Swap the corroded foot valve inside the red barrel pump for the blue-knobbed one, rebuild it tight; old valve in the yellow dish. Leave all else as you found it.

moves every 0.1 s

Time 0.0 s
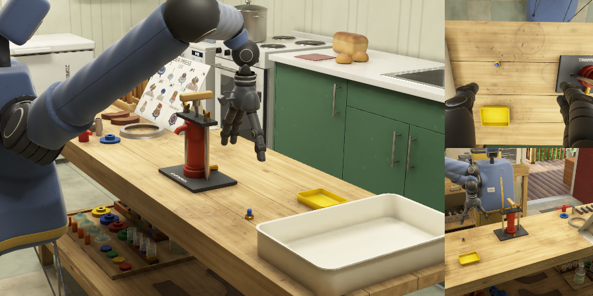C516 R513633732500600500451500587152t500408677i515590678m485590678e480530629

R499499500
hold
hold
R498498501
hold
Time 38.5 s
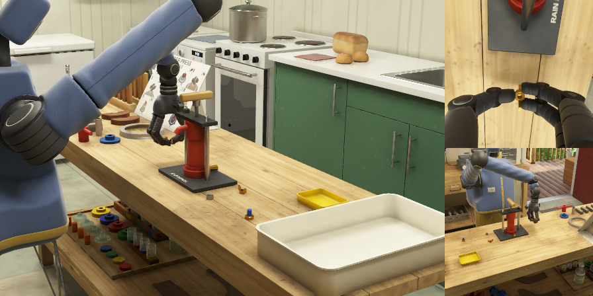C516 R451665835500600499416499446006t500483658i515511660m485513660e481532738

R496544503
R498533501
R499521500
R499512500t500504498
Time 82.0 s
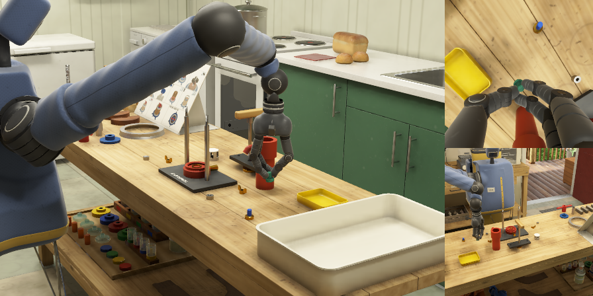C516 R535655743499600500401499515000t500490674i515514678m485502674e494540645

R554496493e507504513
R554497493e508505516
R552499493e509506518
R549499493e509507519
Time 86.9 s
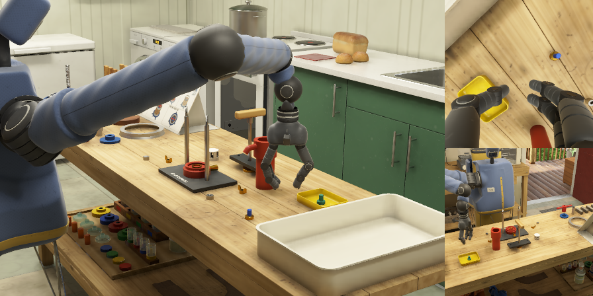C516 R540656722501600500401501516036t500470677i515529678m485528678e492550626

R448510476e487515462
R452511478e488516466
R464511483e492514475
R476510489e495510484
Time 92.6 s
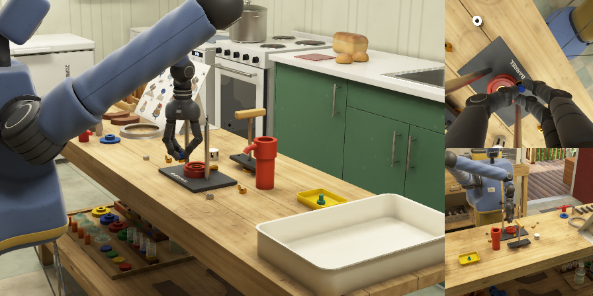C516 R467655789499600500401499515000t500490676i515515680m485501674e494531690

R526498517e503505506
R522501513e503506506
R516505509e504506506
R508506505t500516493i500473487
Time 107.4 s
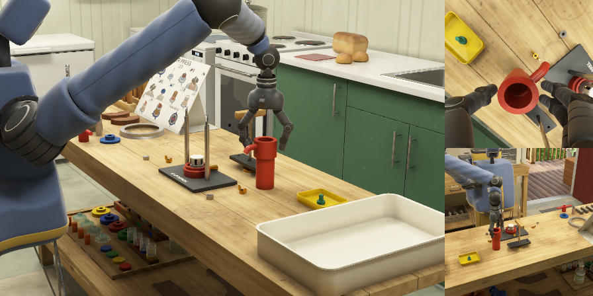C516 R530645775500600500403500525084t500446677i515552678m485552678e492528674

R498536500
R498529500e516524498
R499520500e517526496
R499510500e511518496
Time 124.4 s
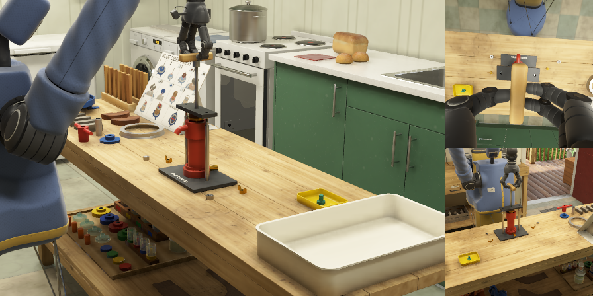C516 R476582793500600500447500585020t500477658i515519660m485519660e454492682

hold
hold
hold
R498502500
R498508500
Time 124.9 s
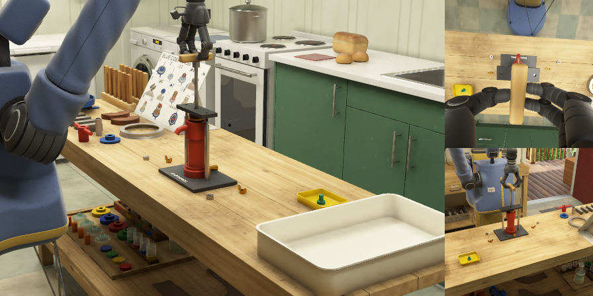C516 R476583793500600500447500585020t500477658i515519660m485519660e454493682

R499512501e508505501
R499514501e509505501
R498517500e512508500
R498522500e516511500
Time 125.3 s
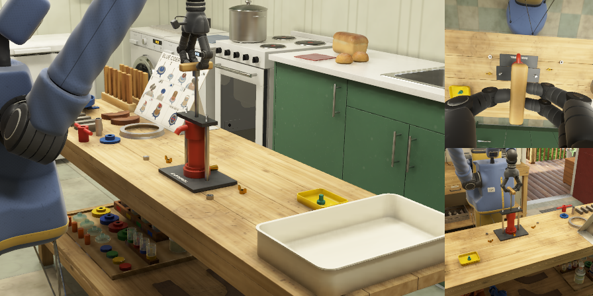C516 R476590794500600500447500585020t500477658i515519660m485519660e458495682

R499530500e519514501
R499537500e522516502
R498536500500499500500e521516502
R498529500e518514502
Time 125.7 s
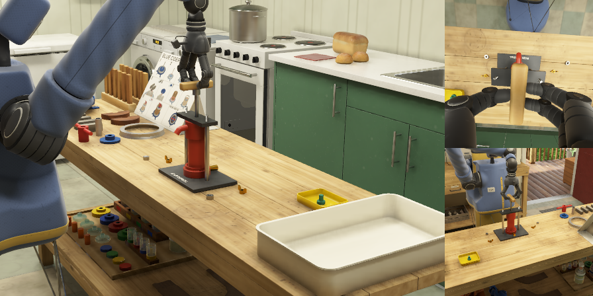C516 R476606793500600500446500584020t500477658i515519660m485519660e466501683

R498520500e513511501
R498511500e509507501
R498504500e505504501
Re502502500
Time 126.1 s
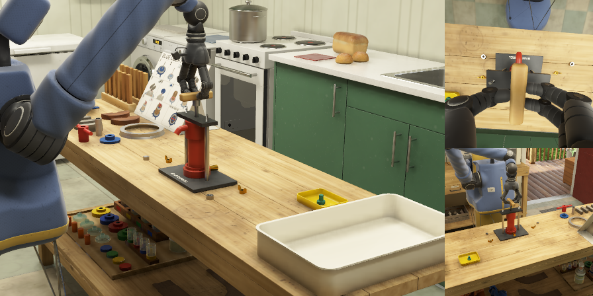C516 R476612793500600500446500584020t500477658i515519660m485519660e470504683

hold
R499498501
hold
hold
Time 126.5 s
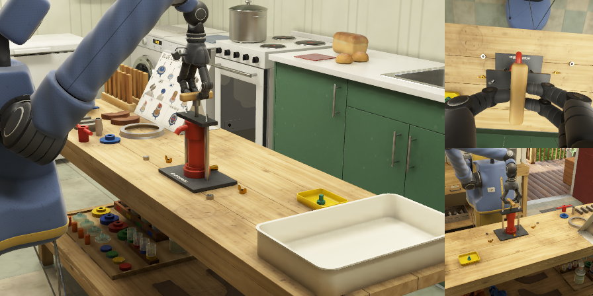C516 R476612793500600500446500584020t500477658i515519660m485519660e470504683

R498499500500501500500t500508497i500492496m500493496
Rt500500499i500499500m500499500
Rt500498500i500501500m500501500
Rt500498500i500503500m500503500
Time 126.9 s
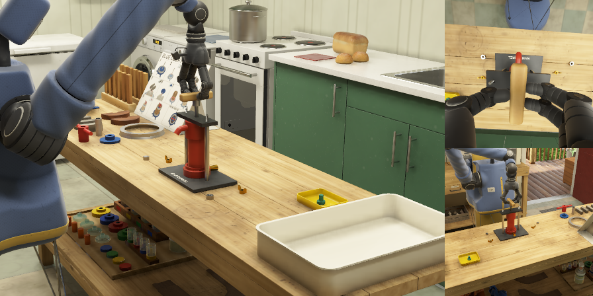C516 R476612793500600500447500585023t500474659i515520660m485520660e470504683

R499499501t500497500i500504500m500504500
R499497501t500493500i500509500m500510500
R498487501t500492500i500509500
R498477499500499500500t500496500
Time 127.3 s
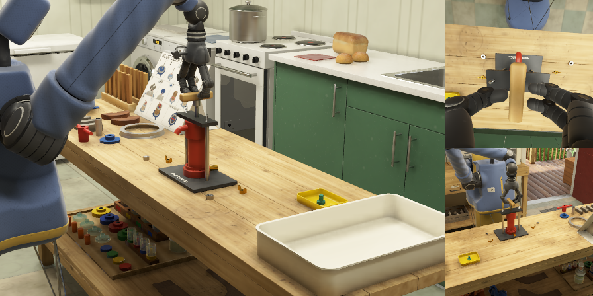C516 R476610794500600500447500585037t500468658i515527660m485528660e469503683

R500471492500496500500t500499500i500503500e485488490
R503472482500491500500t500502500
R508480466500485499500
R511493452500480500500
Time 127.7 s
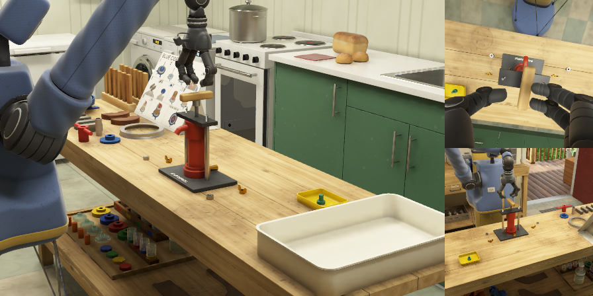C516 R478600785500600501436500577039t500468658i515530660m485530660e463499673

R513510447499476500500e499506453
R512524449499472500500e514519456
R509534457499470500500e521526462
R508540464499470500500
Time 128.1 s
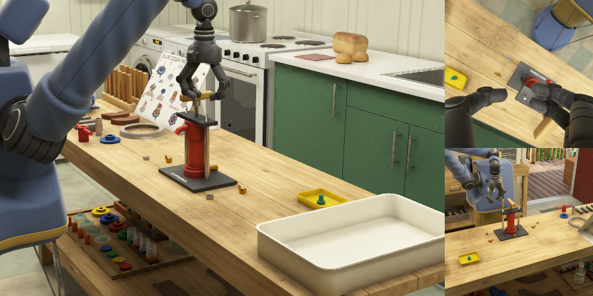C516 R484609764500600501411499545039t500469658i515530660m485530660e468506654

R506545471499470499500
R504547476500469499500e528533479
R503550480500469500500e531537483
R503554483500470500500e525531490
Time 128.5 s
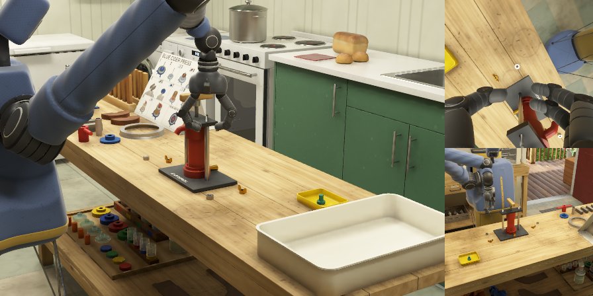C516 R487630752500600500400500500039t500469658i515530660m485530660e478519645

R502555488500471500500e521526497
R500556490500472499500e522526501
R500557493500475499500e523527505
R500553496500479500500e522527507
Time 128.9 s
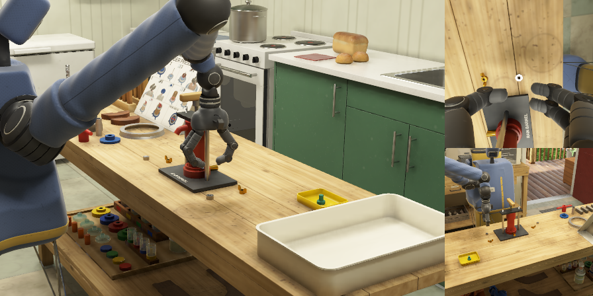C516 R488655748500600500408500460039t500469658i515530660m485530660e487529646

R499541498500485500500e522530503
R499527499501491499500e520532498
R498513500e513522496
R498503500500500500500
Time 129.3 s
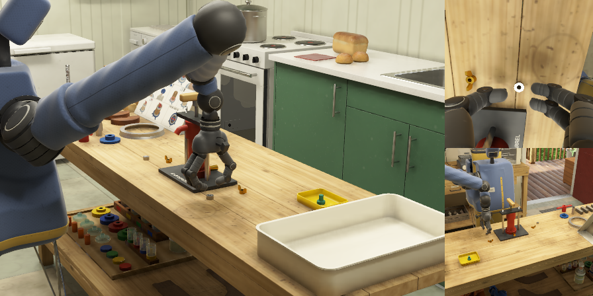C516 R488669747500600500416500446039t500469658i515530660m485530660e495540647

hold
hold
hold
hold
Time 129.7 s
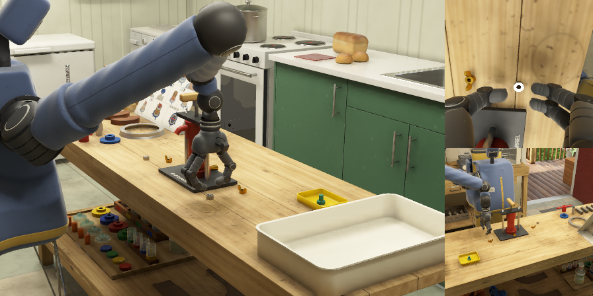C516 R488669747500600500416500446039t500469658i515530660m485530660e495540648

R500508500e509517497
R500518500e516529497
R500522500e515527500
R500519500
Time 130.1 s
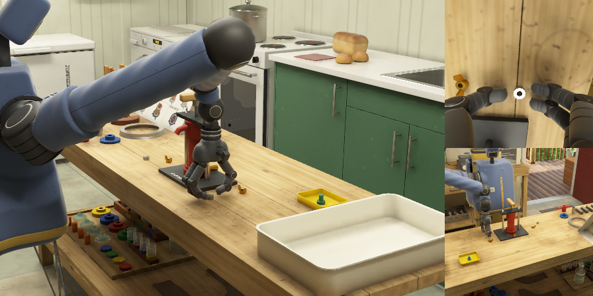C516 R489677747500600500416500446039t500469658i515530660m485530660e500548648

R498510501
R498502501
hold
hold
Rt500505500i500495500m500495500
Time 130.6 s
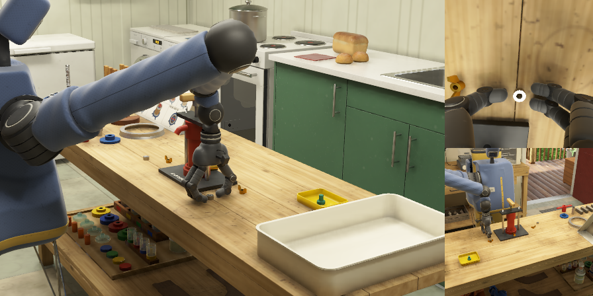C516 R488678747500600500416500446039t500469658i515530660m485530660e501550648

hold
R499499500
Ri500495500m500496500
Rt500502500i500495500m500496500
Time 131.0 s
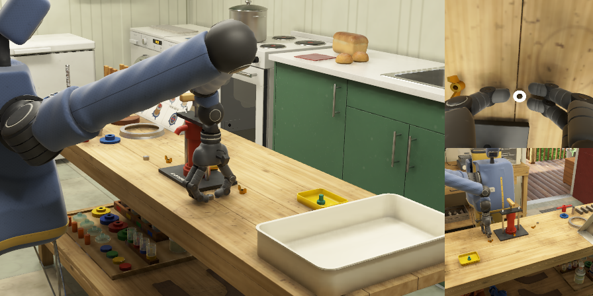C516 R488678747500600500416500446029t500473658i515525660m485525660e501550648

Rm500496500
Rt500503500i500495500m500496500
Rt500503500i500496500m500496500
Rt500504500i500496500m500496500
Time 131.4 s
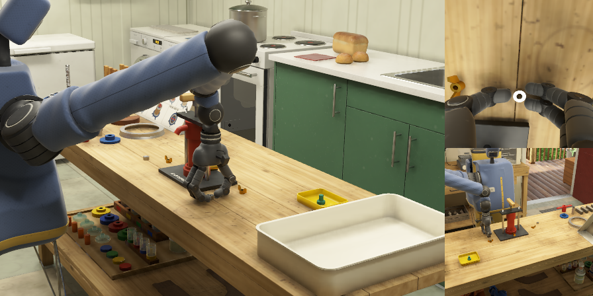C516 R488678747500600500416500446021t500476658i515519660m485520660e501550648

Rt500504500i500496500m500496500
Rt500504500i500496500m500496500
Rt500504500i500496500m500496500
Rt500504500i500496500m500496500
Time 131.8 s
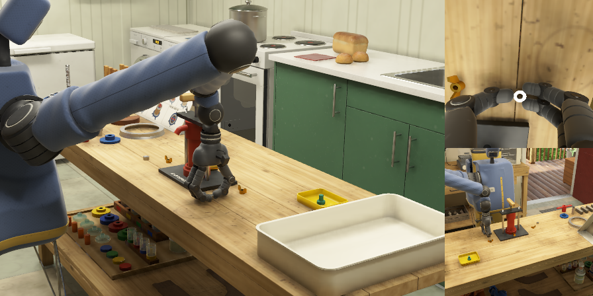C516 R488678747500600500416500446013t500480658i515515660m485516660e501550648

Rt500499500i500500501m500500501
Rt500501499i500499499m500499499
Rt500502498i500498498m500498498
hold
Rt500504499i500497499m500497499
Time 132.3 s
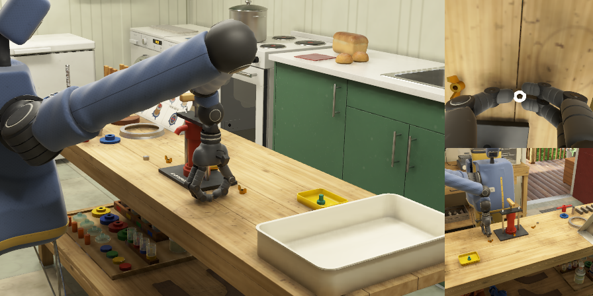C516 R488678747500600500416500446012t500480658i515514659m485515659e501550648

hold
hold
R499487501
R499472501
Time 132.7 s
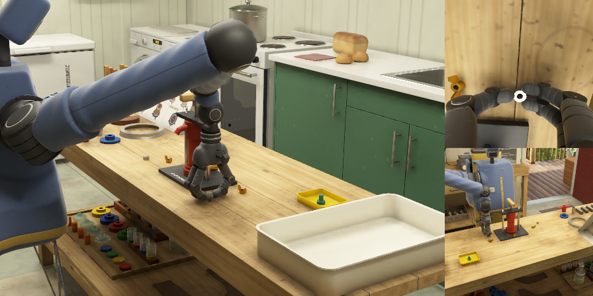C516 R488677747500600500416500446011t500481658i515514660m485516660e500549648

R499455503e485479490
R498444505e481473491
R498438509e480470495
R498437513e481470501
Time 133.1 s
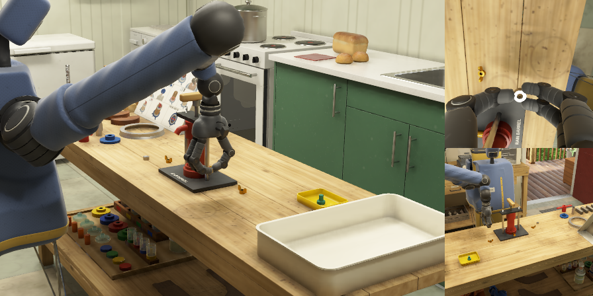C516 R488655749500600501416500446011t500481658i515514660m485516660e492538644

R497439519e482470508
R497441525e484471515
R496445533e486471525
R495450539e485470533
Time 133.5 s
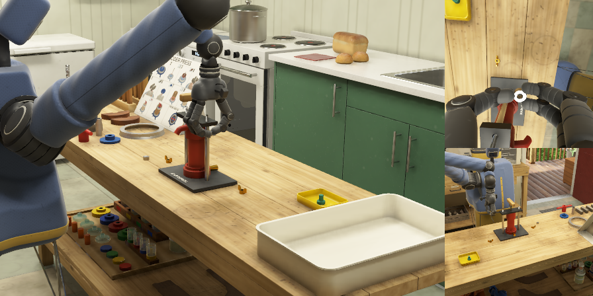C516 R487629759500600500416500446011t500481658i515514660m485516660e485524651

R494462545e480465540
R494474545e483471541
R496489534e494488530
R498502519e503501516
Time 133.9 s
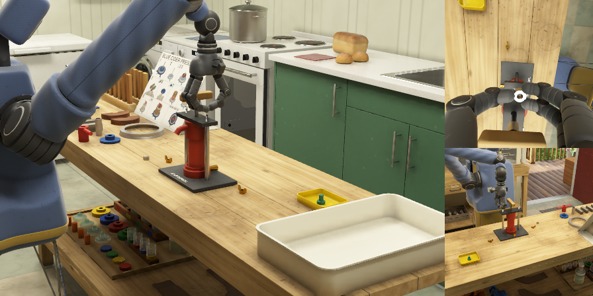C516 R485618777500600499416499446011t500481658i515514660m485516660e478512668

R499504507
hold
R498499501
hold
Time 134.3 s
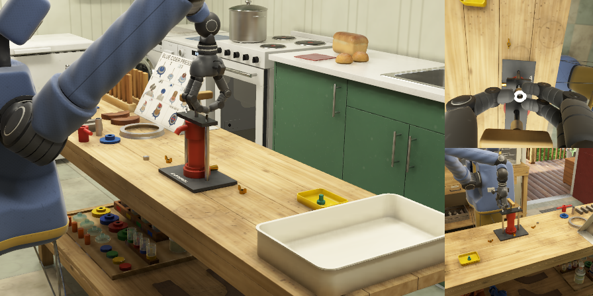C516 R485619779500600500416500446011t500481658i515514660m485516660e478513670

hold
hold
R499504500
R499508500
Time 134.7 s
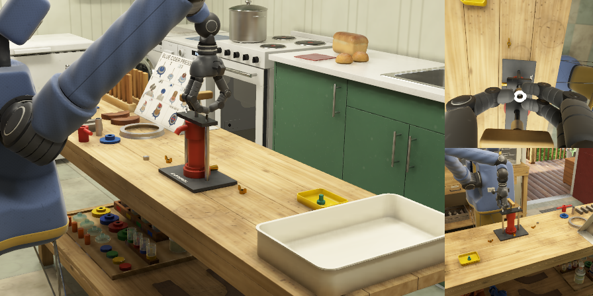C516 R485620779500600500416500446011t500481658i515514660m485516660e479513670

R499510501
R499510501
R498510500
R498510500t500501499i500498499
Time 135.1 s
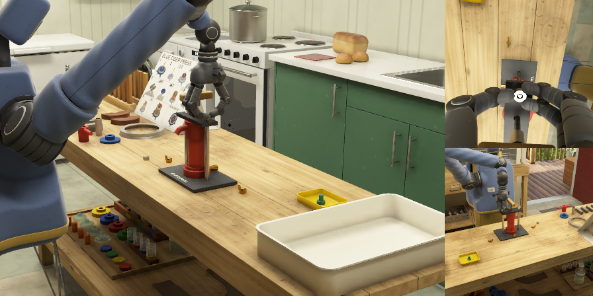C516 R485625779500600500416500446011t500481658i515514660m485516660e481516671

hold
R499501501
Rt500502500
hold
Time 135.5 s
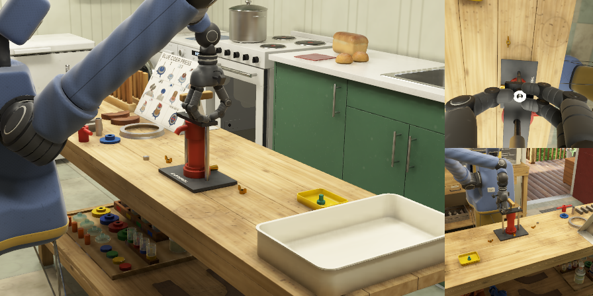C516 R485627779500600500416500446012t500480658i515514660m485515660e482517671

Rm500498499
Rt500501500i500499500m500499500
Rt500499500i500501500m500501500
Rt500497500i500502500m500502500
Rt500496500i500504500m500504500
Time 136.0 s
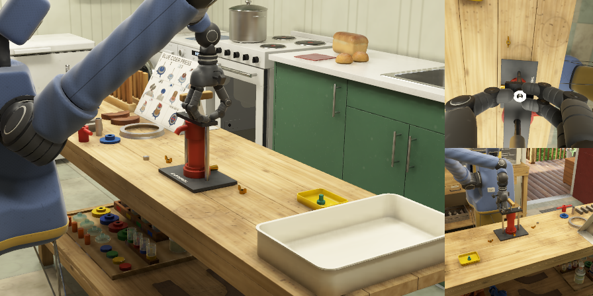C516 R485627779500600500416500446013t500480658i515515660m485516660e482517671

Rt500495500i500505500m500505500
R498497500t500490502i500512500m500510500
R498488500t500490502i500510500m500511500
R499479500t500496500i500507500m500506500e491491496
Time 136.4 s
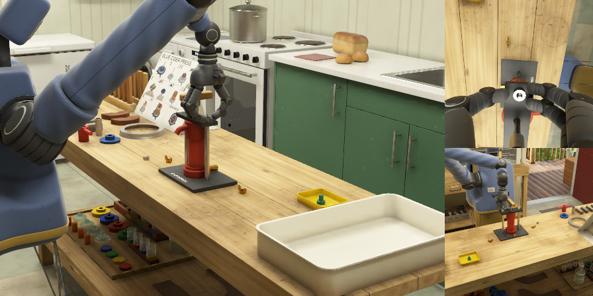C516 R485625779500600500416500446031t500471660i515524660m485525660e482516671

R505475496t500501499i500502500
R512479491t500503499m500499500
R523494483
R532510477
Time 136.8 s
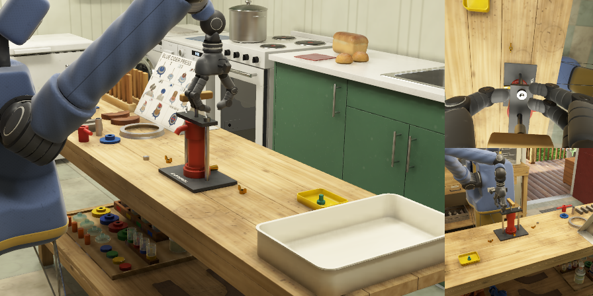C516 R491618775500600500416500446032t500472659i515526660m485527660e479514666

R535525475t500501500e512517481
R532537477e515520484
R526545481e520525488
R521549484e521527491
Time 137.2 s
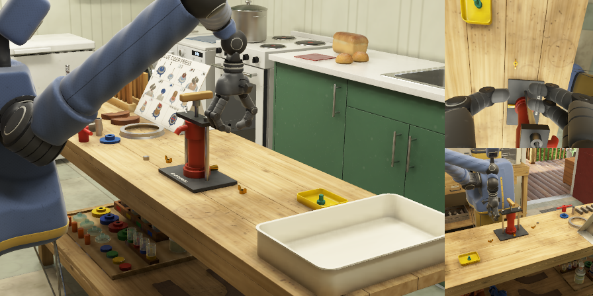C516 R506633765499600500416499446032t500472659i515526660m485526660e485522659

R516553487e521528494
R512554490e521529497
R508553494e521529500
R505549496
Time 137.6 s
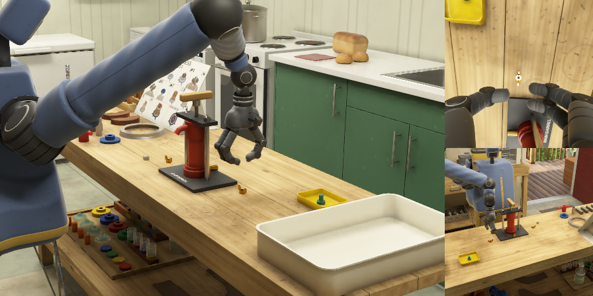C516 R512657761499600500416499446031t500472659i515526660m485526660e494534659

R501539498e519531499
R499526499e517531496
R499512500e511521495
hold
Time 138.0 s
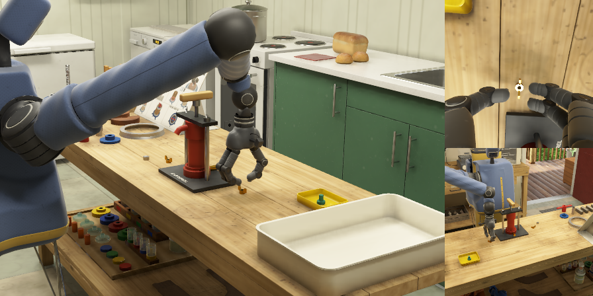C516 R513670760500600500416500446031t500472659i515526660m485526660e500545659

hold
hold
hold
hold
R499498501
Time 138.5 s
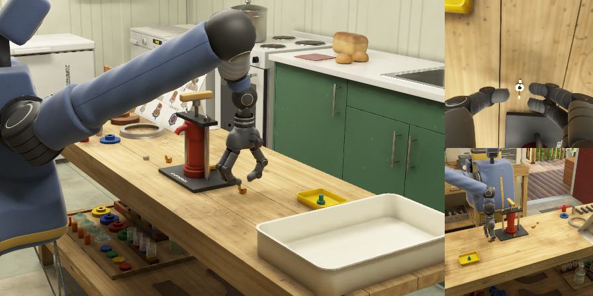C516 R513670760500600500416500446031t500472659i515526660m485526660e501545659

hold
hold
hold
R499508500
R499517499
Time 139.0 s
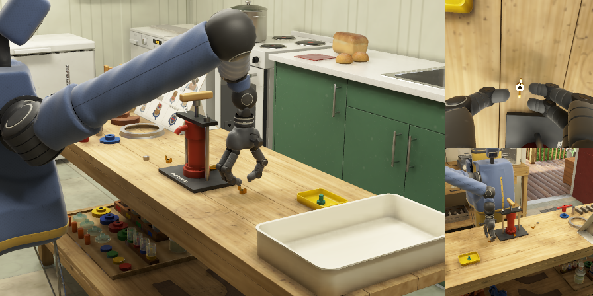C516 R513671760500600500416500446031t500472659i515526660m485526660e501546659

R499521499
R499518500
R499510500
hold
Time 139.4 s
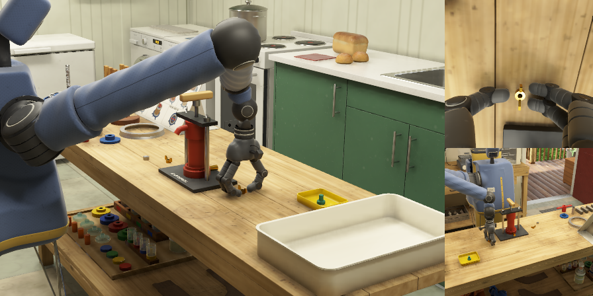C516 R513678760500600500416500446031t500473658i515526660m485526660e503550660

hold
Rt500503500i500496500m500496500
Rt500504500
Ri500495500m500495500
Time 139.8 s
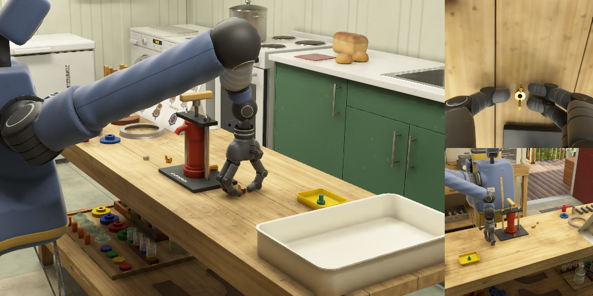C516 R513678760500600500416500446027t500475658i515524660m485524660e503550660

Rt500503500i500495500m500496500
Rt500503500i500495500m500496500
Ri500495500m500496500
Rt500503500i500495500m500496500
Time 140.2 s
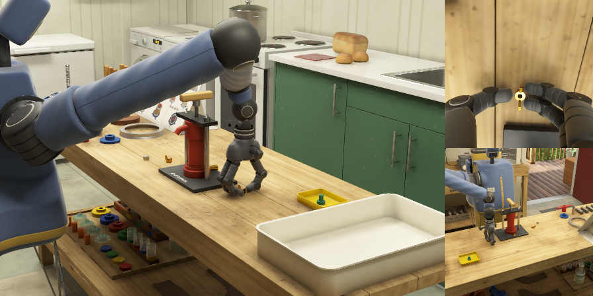C516 R513678760500600500416500446018t500478658i515518660m485519660e503550660

Rt500503500i500495500m500496500
Rt500504500i500495500m500496500
Ri500496500m500496500
Rt500504500i500495500m500496500
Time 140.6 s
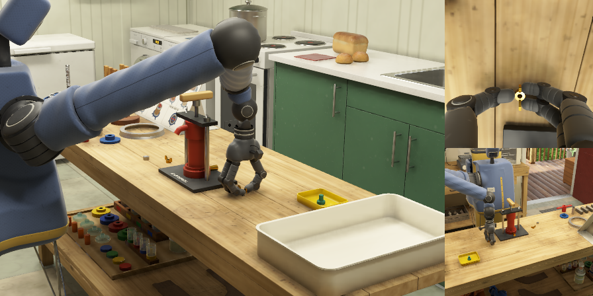C516 R513678760500600500416500446010t500482658i515513660m485515660e503550660

Rt500499500i500495500m500496500
Rt500501500i500500499m500500499
Rt500503498i500499498m500498498
Rt500506497i500498498m500497498
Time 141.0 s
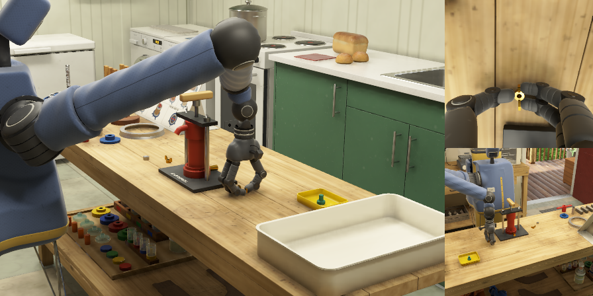C516 R513678760500600500416500446008t500482658i515511660m485514659e503550660

Rt500505498m500497499
Ri500496499m500496499
hold
hold
